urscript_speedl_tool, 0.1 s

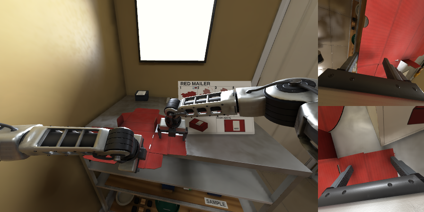R 67 380 427, 5 95 31, 99 0 -16, 110. L -82 380 302, 7 88 47, 14 -48 87, 72. Base. Camera 1257, 0 43 90, 100 0 0

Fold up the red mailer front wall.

speedl(in_tool([0.000, 0.000, 0.000, 0.00, 0.00, 0.00]), a=5) # right
rq_move(0) # right
speedl(in_tool([0.000, 0.054, -0.056, 0.02, 0.01, 0.00]), a=5) # left
rq_move(89) # left
set_base([0.000, 0.000, 0.00])
